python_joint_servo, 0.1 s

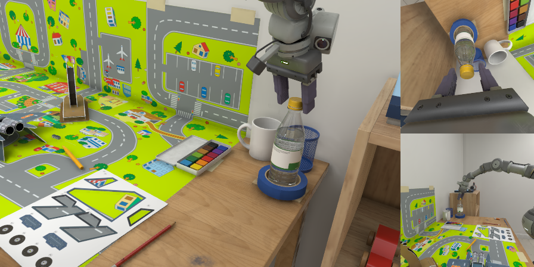R joints 28 65 1 48 6 47 -16, 703 -333 218, 36 -9 -93, 26 97 1, 52. Torso joints 153. Camera -15 -534 483, 77 46 -44, 53 -84 6
arm.servo_j([0.493, 1.130, 0.018, 0.830, 0.100, 0.818, -0.282])
arm.gripper.move(0.052)
torso.move(0.153)

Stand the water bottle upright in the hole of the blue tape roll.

arm.servo_j([0.507, 0.993, 0.027, 0.983, 0.107, 0.806, -0.293])
arm.gripper.move(0.092)
